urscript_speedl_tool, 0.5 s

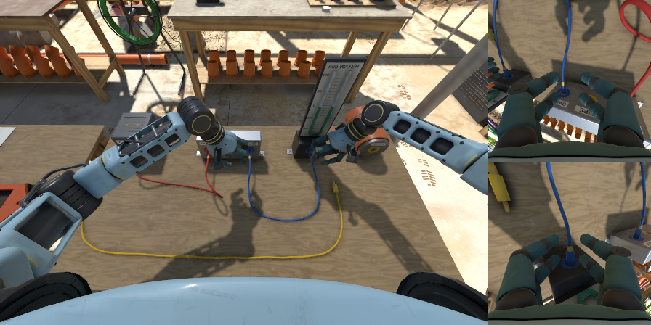R 257 558 380, -44 90 1, -90 -44 4, 29, tips 18 -22 131, 19 23 131, -19 23 131, -19 -23 131. L -26 515 346, 37 92 11, -93 37 1, 30, tips 19 23 131, 19 -23 131, -19 -23 131, -19 23 131. Base. Head 0 57. Camera 645, 0 84 54, 100 0 0

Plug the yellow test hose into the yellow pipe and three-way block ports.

speedl(in_tool([0.036, 0.013, -0.046, 0.11, -0.06, -0.01]), a=5) # right
rq_move(190) # right
set_thumb([0.000, 0.000, 0.000]) # right
set_index([0.000, 0.000, 0.000]) # right
set_middle([0.000, 0.000, 0.000]) # right
set_ring([0.000, 0.000, 0.000]) # right
speedl(in_tool([0.030, 0.197, -0.093, -0.36, -0.16, 0.06]), a=5) # left
rq_move(188) # left
set_thumb([0.000, 0.000, 0.000]) # left
set_index([0.000, 0.000, 0.000]) # left
set_middle([0.000, 0.000, 0.000]) # left
set_ring([0.000, 0.000, 0.000]) # left
set_base([0.000, 0.000, 0.000])
set_head([0.00, 0.00])
